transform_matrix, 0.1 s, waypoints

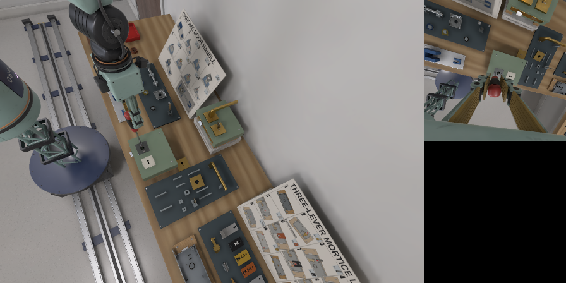R 478 -357 230, -3 -13 -99, 15 -98 12, 31. Base. Camera 471 -761 891, 30 29 -91, 87 -46 14
matrix: 0.988 0.150 -0.034 0.478 0.144 -0.981 -0.130 -0.357 -0.053 0.124 -0.991 0.230; gripper: 0.031
base: 0.000 0.000 0.000

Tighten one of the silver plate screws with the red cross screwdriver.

matrix: 0.999 -0.006 -0.034 0.478 -0.010 -0.992 -0.123 -0.360 -0.033 0.123 -0.992 0.226; gripper: 0.000
base: 0.000 -0.001 0.000
